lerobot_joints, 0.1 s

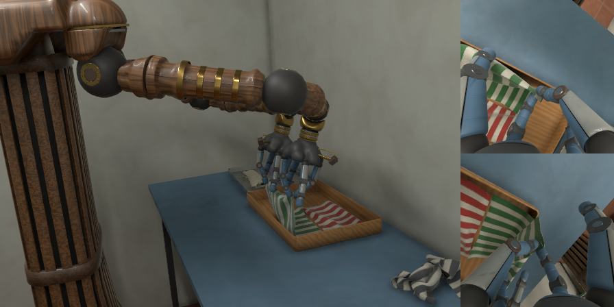R joints 29 82 -105 90 98 -85 -109, 619 -94 185, -33 -2 -94, -93 20 32, 0, tips 0 -10 179, 116 0 177, -1 9 179, -116 0 177. L joints 37 66 -92 92 82 -99 45, 606 128 162, -33 -2 -94, -93 21 32, 0, tips 0 10 179, 115 0 177, 0 -10 179, -123 0 175. Torso joints 463. Base. Camera 128 -1463 725, 20 94 -26, 97 -23 -8
{"right_j1.pos": 29.2, "right_j2.pos": 82.0, "right_j3.pos": -105.0, "right_j4.pos": 89.5, "right_j5.pos": 98.0, "right_j6.pos": -85.3, "right_j7.pos": -109.0, "right_grip.pos": 0, "right_thumb_x.pos": 0.0, "right_thumb_y.pos": -10.2, "right_thumb_z.pos": 178.8, "right_index_x.pos": 115.6, "right_index_y.pos": 0.0, "right_index_z.pos": 176.8, "right_middle_x.pos": -0.7, "right_middle_y.pos": 9.3, "right_middle_z.pos": 179.2, "right_ring_x.pos": -116.0, "right_ring_y.pos": 0.0, "right_ring_z.pos": 176.8, "left_j1.pos": 37.1, "left_j2.pos": 65.5, "left_j3.pos": -91.8, "left_j4.pos": 92.3, "left_j5.pos": 81.8, "left_j6.pos": -99.0, "left_j7.pos": 45.2, "left_grip.pos": 0, "left_thumb_x.pos": 0.0, "left_thumb_y.pos": 9.6, "left_thumb_z.pos": 179.1, "left_index_x.pos": 115.3, "left_index_y.pos": -0.2, "left_index_z.pos": 177.0, "left_middle_x.pos": -0.2, "left_middle_y.pos": -10.1, "left_middle_z.pos": 179.2, "left_ring_x.pos": -123.4, "left_ring_y.pos": 0.0, "left_ring_z.pos": 174.5, "t1.pos": 463.4, "forward.pos": 0.0, "left.pos": 0.0, "turn_left.pos": 0.0}

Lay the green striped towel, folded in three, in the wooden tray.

{"right_j1.pos": 28.1, "right_j2.pos": 81.4, "right_j3.pos": -105.1, "right_j4.pos": 87.8, "right_j5.pos": 97.6, "right_j6.pos": -85.4, "right_j7.pos": -110.5, "right_grip.pos": 0, "right_thumb_x.pos": 0.0, "right_thumb_y.pos": 10.3, "right_thumb_z.pos": 165.1, "right_index_x.pos": 115.3, "right_index_y.pos": 0.0, "right_index_z.pos": 177.0, "right_middle_x.pos": -0.4, "right_middle_y.pos": -21.1, "right_middle_z.pos": 157.3, "right_ring_x.pos": -115.9, "right_ring_y.pos": 0.0, "right_ring_z.pos": 176.9, "left_j1.pos": 37.5, "left_j2.pos": 65.0, "left_j3.pos": -91.9, "left_j4.pos": 91.6, "left_j5.pos": 81.3, "left_j6.pos": -98.6, "left_j7.pos": 45.1, "left_grip.pos": 0, "left_thumb_x.pos": 0.0, "left_thumb_y.pos": -11.8, "left_thumb_z.pos": 165.4, "left_index_x.pos": 115.0, "left_index_y.pos": -0.2, "left_index_z.pos": 177.5, "left_middle_x.pos": 0.2, "left_middle_y.pos": 20.6, "left_middle_z.pos": 157.3, "left_ring_x.pos": -128.9, "left_ring_y.pos": 0.0, "left_ring_z.pos": 170.8, "t1.pos": 463.4, "forward.pos": 0.1, "left.pos": -0.2, "turn_left.pos": 0.0}
